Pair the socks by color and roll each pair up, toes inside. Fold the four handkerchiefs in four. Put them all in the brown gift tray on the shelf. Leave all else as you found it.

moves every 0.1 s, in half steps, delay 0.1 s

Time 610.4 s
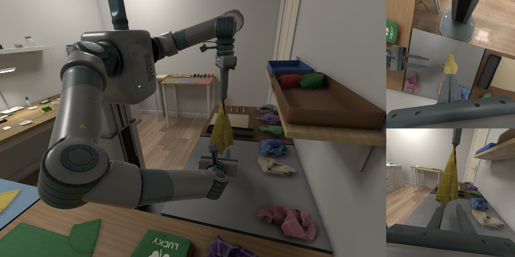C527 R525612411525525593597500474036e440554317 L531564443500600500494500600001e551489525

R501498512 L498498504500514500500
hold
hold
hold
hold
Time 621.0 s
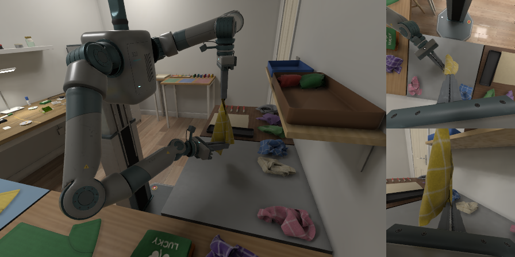C527 R534618432585526546548501412006e418594340 L531564443500600501500499600001e551490525

hold
hold
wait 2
R498496498500494500500 L500498500498504498500
R497494492500490500500 L500498500498506498500
R497488482502480500500 L500500498496508498500
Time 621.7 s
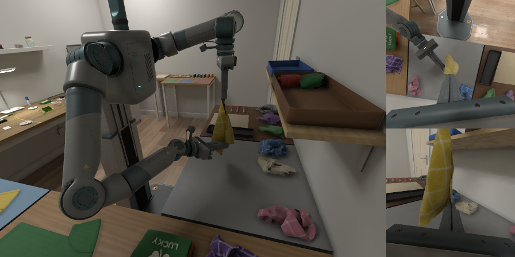C527 R534618431584526547549500413002e418594340 L531564443500600500501500600001e551490525

R494484474502472500500 L502500496496510500500
R494480466502466500500 L504500496496514498500
R491478465500462500500 L504500494496516498500
R491478463500460500500 L504500494494518498500
R491478461500460500500 L504500494494516498500
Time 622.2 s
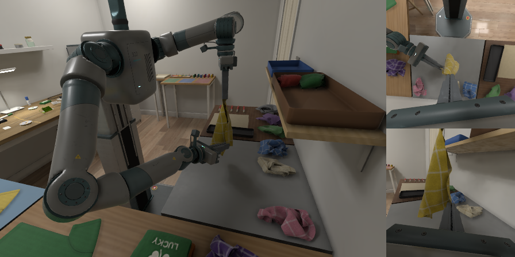C527 R533615425572525565567500426002e424578327 L532565441501600497510503599001e551491526

R491478461500460500500 L504500496494516498500
R491478459498460500500 L504502496494518498500
R491476457494462502500 L504504494492520499500e503510510
R491476455490464505500 L506504494492522499500
R489476453486464507500 L505506492492522499500
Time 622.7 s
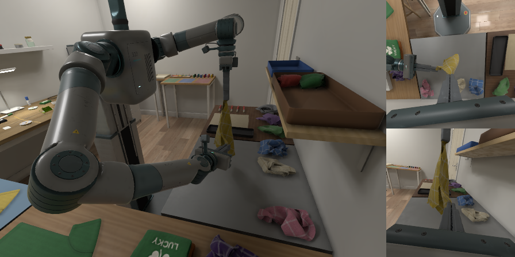C527 R531610415550526583586500449002e434556317 L533565439501600492524507597001e552493527

R488478449482466507500e553412488 L505508492492524499500
R488478447479468510500 L505510492492524499500
R490476449477472510500 L507510491492524497500
R491476453473480510500 L505510492492524497500
R491474455469490510500 L505512490492526497500
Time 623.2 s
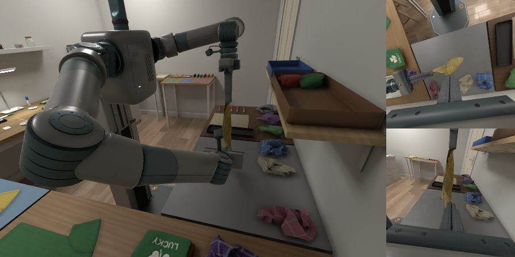C527 R529605402526543587596500471002e444533313 L535568437501599485543513589001e553497530

R491474457465498511500 L505514490490526499500
R491472457463502511500 L505516490490526499500
R491472459463502513500 L507518491490524499500
R493472460463502513500 L507520491492524497500
R493474464461500513500e521418511 L507520491492524497500
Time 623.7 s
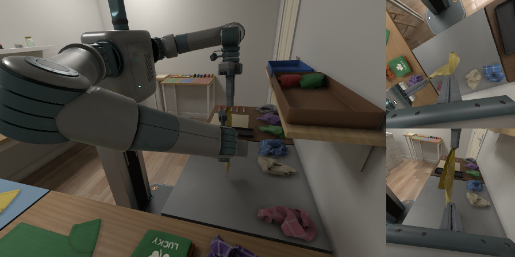C527 R528599392521566572596501471002e446513312 L537572434499598479560518578001e554503532

R494474468461500511500e523426514 L505522490492524497500
R494474470461500511500e523434516 L507524491492524497500
R494476470463500511500e525442518 L507526489492524499500
R494476472463498513500e530450520 L505528492492524499500
R494476474463498513500e531458520 L505528490492524499500
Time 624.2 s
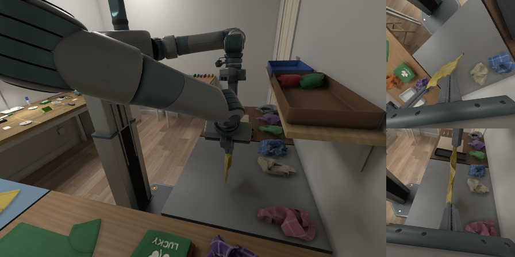C527 R527594385515586550596500471002e449498315 L539578431496596474573521565001e554510533

R494476476461500513500e536464522 L507532489490526497500
R496476476463500511500e538468523 L507534489490526497500
R496478478463500511500e538474523 L507536491490526497500
R497480480467500510500e538484521 L505532492492524497500
R497484486473500508500e533494518 L506526494494518498500
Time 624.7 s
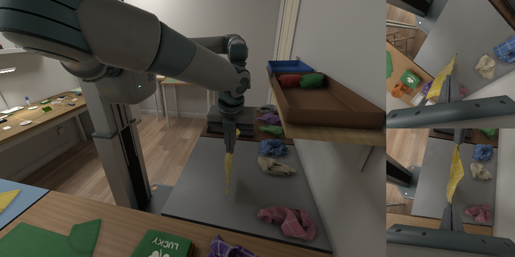C527 R526590379507597524596500471002e456491320 L540586428492594468585523547001e554517534

R497488490480500505500e525498512 L504516496496512498500
R498494494 L500508498
hold
hold
L498498502
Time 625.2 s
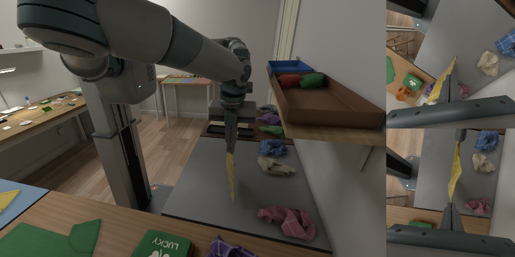C527 R526588377504599515596500471002e458490321 L541588427491594467587524543001e554520534

hold
hold
hold
hold
hold
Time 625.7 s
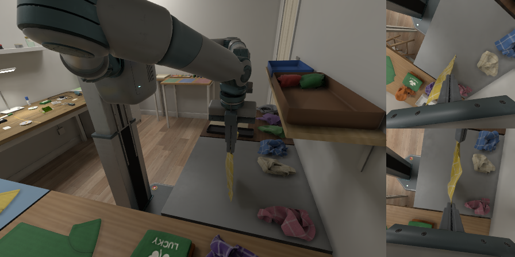C527 R526588377504599515596500471002e458490321 L541588427491594467587524543001e554520534

hold
hold
hold
hold
hold
hold
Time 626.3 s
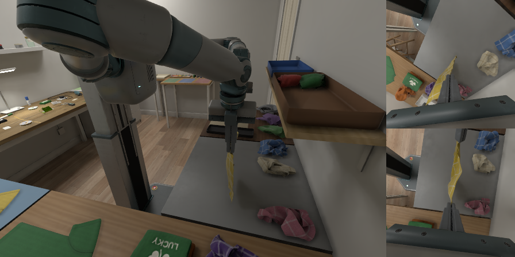C527 R526588377504599515596500471002e458490321 L541588427491594467587524543001e554520534

hold
hold
R496504504 L496506502
R494512504 L496516502
R488524507e506528496 L490532505500502502500
R483536509e503544492 L486544507
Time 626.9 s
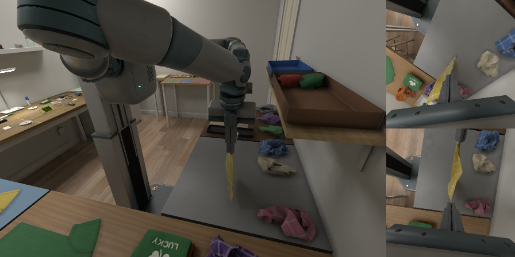C527 R526590377504599515596500471002e458492321 L541590427491594467587524543001e554521534

R475544510e499546490 L479552510
R469550512 L471556510
R463550515 L463552513
R459550515 L459550515
R455548515 L455550517e496528504
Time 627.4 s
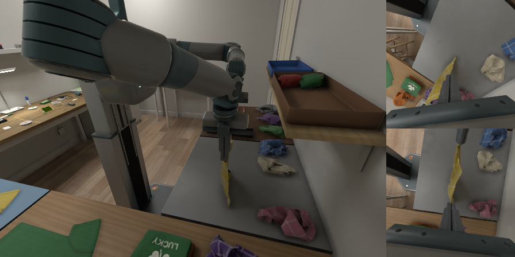C527 R521599379505599515596500471002e457499319 L536600429489594467587524542001e554527535

R455548515e491538491 L455548515
R455548515e489548489 L455548515
R455548515e489552491 L455548515
R453546515e491540493 L455546515
R451544518 L451546518
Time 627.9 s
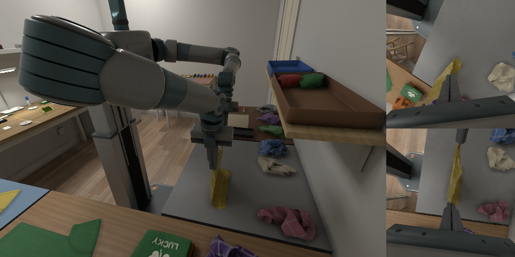C527 R510612382504599515596500471002e454509316 L526613432490594467587524542001e553536536

R451542518 L449542518
R449540518 L447540520
R447538518e487540493 L447538518
R445536518e479548493 L447536518
R445534518e479546493 L447536518
